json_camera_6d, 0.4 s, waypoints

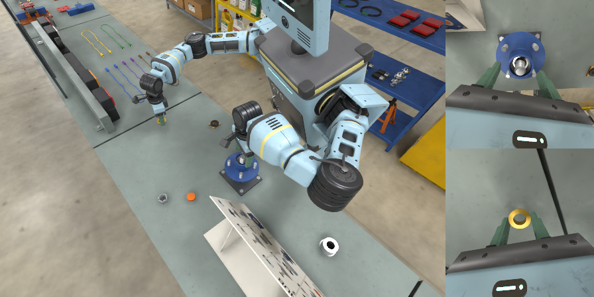R -293 -139 1155, -1 61 79, -39 -73 56, 44. L 75 25 892, 1 61 79, -38 -73 56, 76. Base. Camera 882, 0 -60 -80
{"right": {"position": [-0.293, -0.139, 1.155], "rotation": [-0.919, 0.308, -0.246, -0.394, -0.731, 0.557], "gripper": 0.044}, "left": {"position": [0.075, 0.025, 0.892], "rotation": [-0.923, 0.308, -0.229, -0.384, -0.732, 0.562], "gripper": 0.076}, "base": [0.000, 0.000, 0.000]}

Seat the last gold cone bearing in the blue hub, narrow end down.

{"right": {"position": [-0.228, -0.118, 1.097], "rotation": [-0.919, 0.309, -0.246, -0.395, -0.731, 0.556], "gripper": 0.034}, "left": {"position": [0.074, 0.054, 0.827], "rotation": [-0.924, 0.307, -0.229, -0.383, -0.733, 0.562], "gripper": 0.076}, "base": [0.000, 0.000, 0.000]}
